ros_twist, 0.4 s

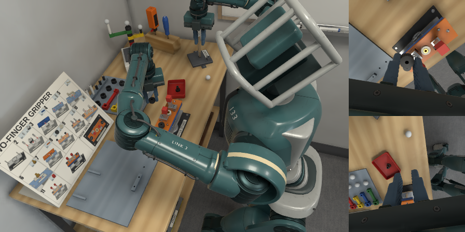R 353 -363 257, 1 0 -100, -100 0 -1, 18. L 447 -54 199, 0 1 -100, -85 -53 -1, 24. Base. Camera 37 580 931, 30 -59 -75, -93 -35 -10

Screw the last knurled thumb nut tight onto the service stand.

right_twist: {linear: {x: 0.000, y: 0.000, z: 0.000}, angular: {x: 0.00, y: 0.00, z: 0.00}}
right_gripper: {position: 0.018}
left_twist: {linear: {x: -0.091, y: -0.186, z: -0.011}, angular: {x: -0.02, y: -0.02, z: 0.34}}
left_gripper: {position: 0.020}
cmd_vel: {linear: {x: 0.000, y: 0.000}, angular: {z: 0.000}}
